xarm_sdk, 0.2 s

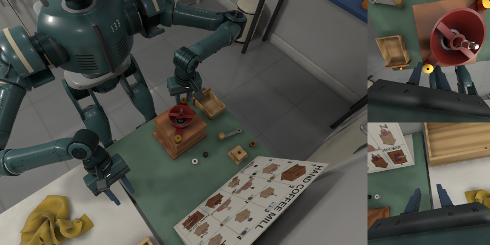R 533 -178 143, 56 6 -83, 10 -99 0, 40. L 352 170 141, 0 0 -100, -30 -95 0, 31. Base. Camera 731 -138 849, -37 31 -87, 58 81 4
right.set_servo_cartesian([532.7, -177.5, 143.4, 180.0, -34.1, 6.0])
right.set_gripper_position(312)
left.set_servo_cartesian([351.6, 169.6, 141.1, 179.9, 0.2, -17.7])
left.set_gripper_position(243)
base.move(0.0, 0.0, 0.0)

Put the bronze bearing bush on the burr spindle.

right.set_servo_cartesian([532.6, -177.4, 143.3, 180.0, -34.1, 6.0])
left.set_servo_cartesian([351.7, 169.6, 141.1, 179.9, 0.2, 11.8])
base.move(-0.2, 0.1, 0.0)
